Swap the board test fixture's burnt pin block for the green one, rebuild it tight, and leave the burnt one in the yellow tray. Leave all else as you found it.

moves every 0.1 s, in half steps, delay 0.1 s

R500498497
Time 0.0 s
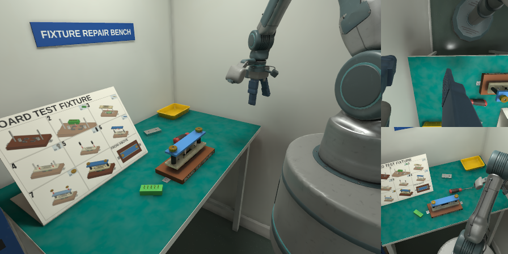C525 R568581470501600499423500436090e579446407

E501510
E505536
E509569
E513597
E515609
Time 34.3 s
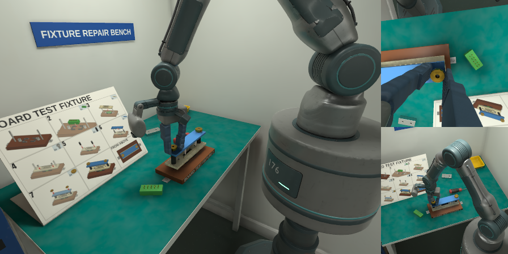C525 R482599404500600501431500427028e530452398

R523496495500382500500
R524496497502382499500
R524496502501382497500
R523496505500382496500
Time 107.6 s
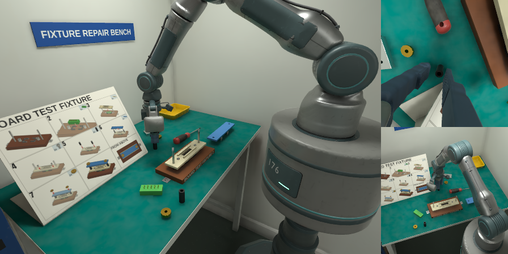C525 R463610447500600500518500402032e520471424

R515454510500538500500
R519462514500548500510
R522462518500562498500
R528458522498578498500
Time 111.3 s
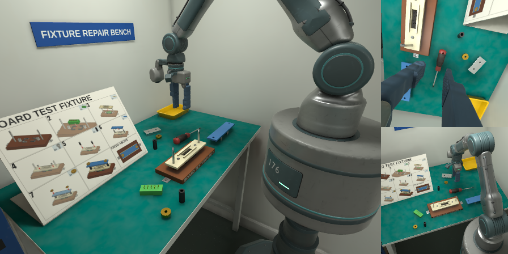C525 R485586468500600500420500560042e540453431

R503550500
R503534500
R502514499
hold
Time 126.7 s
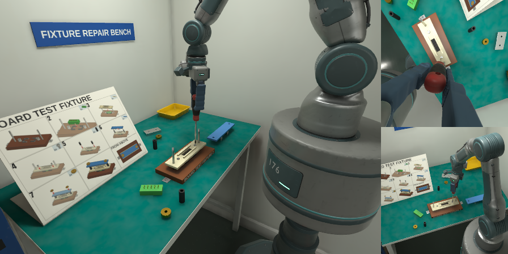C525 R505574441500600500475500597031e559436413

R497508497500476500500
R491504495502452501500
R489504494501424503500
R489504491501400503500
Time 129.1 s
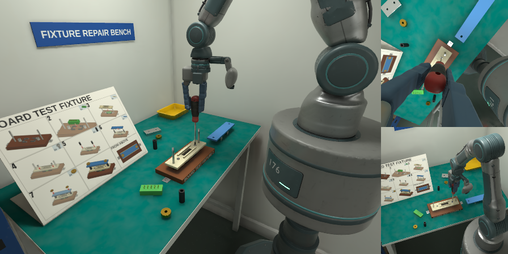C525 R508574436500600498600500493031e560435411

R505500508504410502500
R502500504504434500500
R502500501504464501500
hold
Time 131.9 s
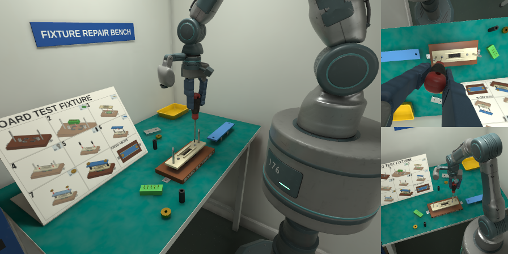C525 R500572437500600500409500460031e558436411

R508494512500610500500
R510494510500610500500
R512496510500612500500
R514496509500612500500
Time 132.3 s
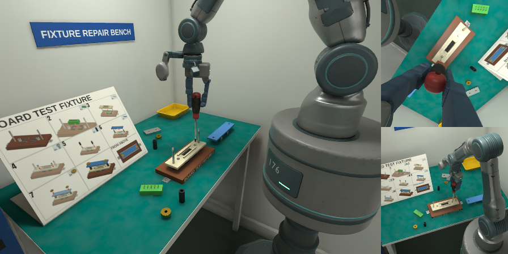C525 R502571440500600500408500538031e559436412

R515496505500612500500
R514496503500608500500
R511496500500590500500
R507496500501566498500
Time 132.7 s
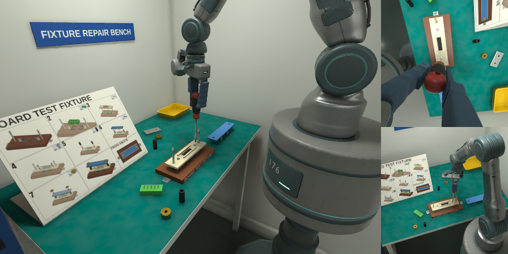C525 R504571441500600500459500591031e560435412

R505496498501536498500
hold
hold
hold
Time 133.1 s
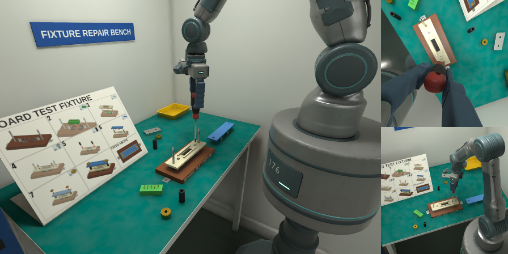C525 R504571441501600501474500596031e560435412

R501504498498502501500
R499512496
R501516496
R501514496502496500500
R499508496502478500500
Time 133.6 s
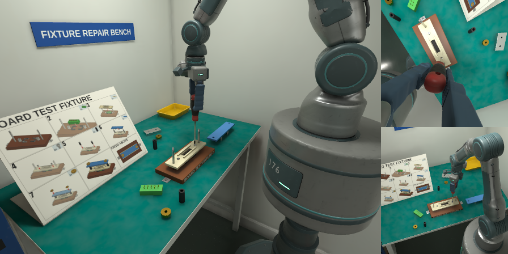C525 R504574440500600499475501597031e558436413

R491502496500454500500
R490502493499424502500
R491500490499400502500
R494500487500388504500
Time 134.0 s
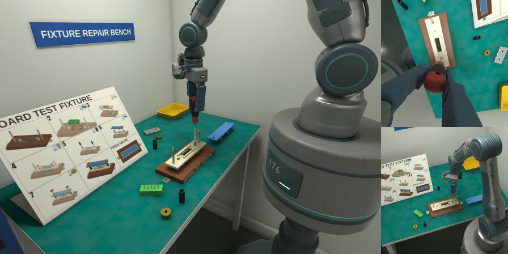C525 R502574440501600500438501579031e556437412

R495500485499386501500
R499500484498386501500
R502500484498388501500
R505500485498388500500
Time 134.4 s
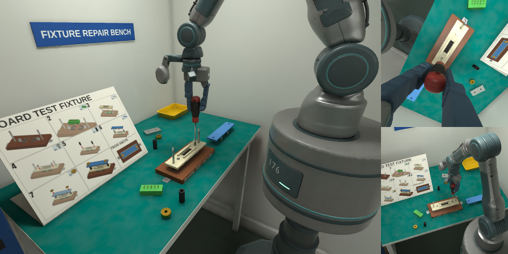C525 R501574437500600501400500509031e556437411

R508500484498386500500
R511500486498386500500
R514500489498386499500
R514500490500388497500
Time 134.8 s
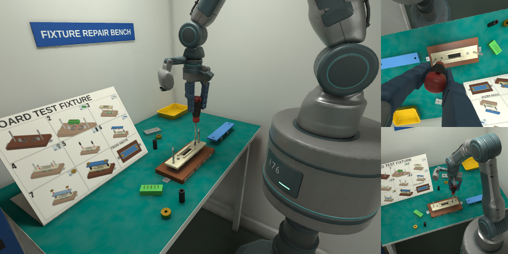C525 R502574434499600501425500434031e557436410

R517500492500388497500
R518500496502386499500
R518500498501386497500
R516500502504388497500
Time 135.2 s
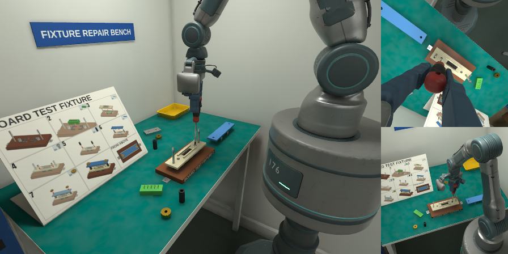C525 R504574433498600499497499400031e559435410

R516500505504388498500
R516500509502388499500
R513500509505388498500
R511500512506388499500
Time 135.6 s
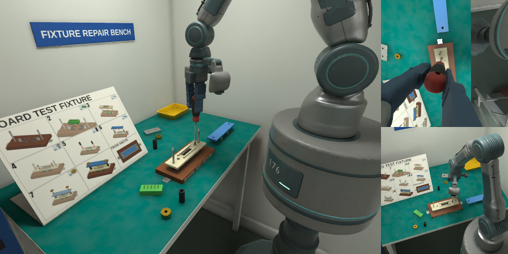C525 R507574434499600498570499429031e560435410

R509500514506388501500
R505500513504388500500
R503500512504390501500
R501500508504410502500
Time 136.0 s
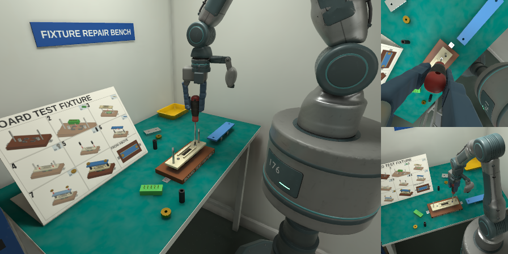C525 R508574437500600499600500502031e560435411

R502500504504434502500
R502500501502464501500
hold
hold
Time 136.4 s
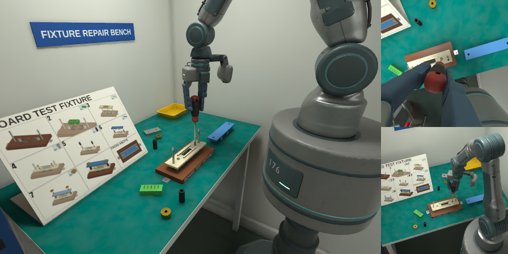C525 R508574438500600499591500541031e560435411

hold
R503492497502500501500
R504484495502504501500
R504484491502522501500
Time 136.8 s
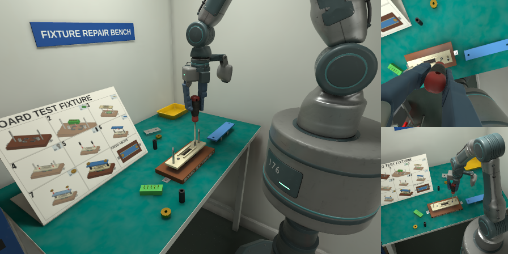C525 R508573438500600500591500541031e561434410

R503490488499548502500
R501496487499576502500
R497496487500598500500
R495496485498610500500
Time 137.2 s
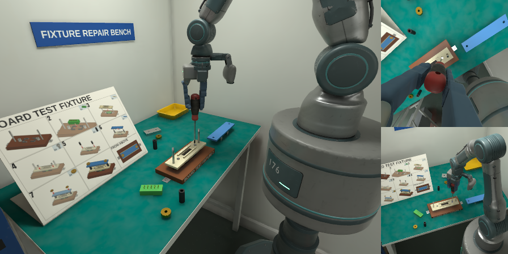C525 R507572435500600501600500492031e562434409

R493496487498612500500
R491496490498610501500
R490496494498610501500
R489496496498612501500
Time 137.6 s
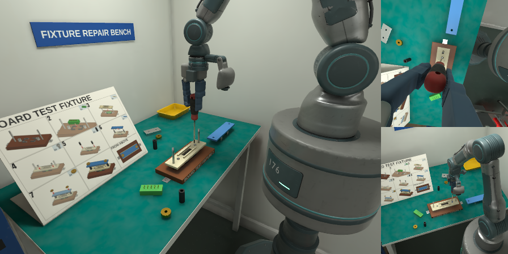C525 R505572433500600501563500422031e561434408

R488496498498612499500
R488496501498612499500
R491496504500612500500
R492496507500612502500
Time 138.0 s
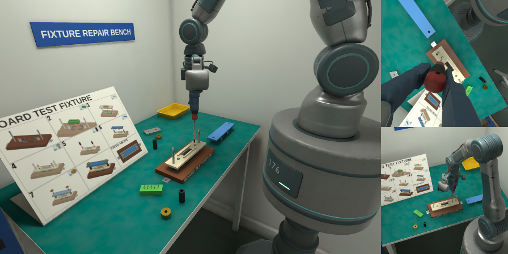C525 R502572434501600500486500401031e559435409

R493494509500612502500
R495496510500612500500
R497496511500612500500
R501496513500612500500
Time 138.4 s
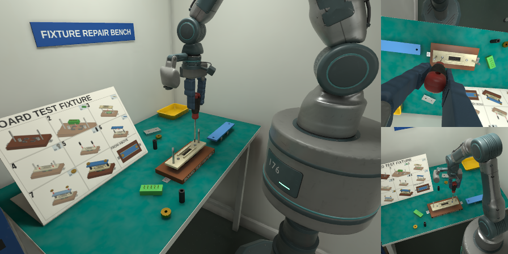C525 R501572436501600499418501442031e558436410

R505496513500612500500
R508496512500612500500
R508496510500612500500
R510496510500612500500
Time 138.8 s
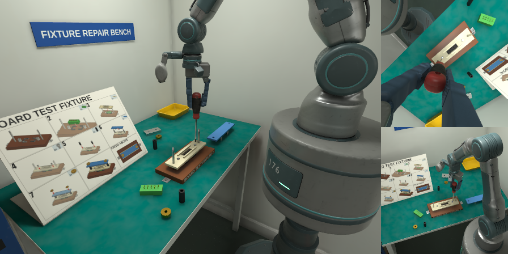C525 R502571439500600499402501520031e558436412

R512496508500612500500
R513494505500610500500
R514494502502608499500
R511496500501590499500
